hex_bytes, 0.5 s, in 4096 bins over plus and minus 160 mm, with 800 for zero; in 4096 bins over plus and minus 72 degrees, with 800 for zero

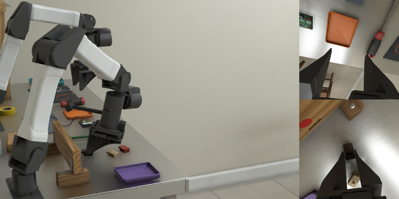R -186 575 1437, -23 97 2, 6 0 100, 23. L -277 480 1865, 0 100 3, -45 -2 89, 75. Camera 593, 0 28 96, 100 0 0

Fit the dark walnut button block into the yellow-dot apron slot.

82A72478484781F7F1E13800800800800800800000
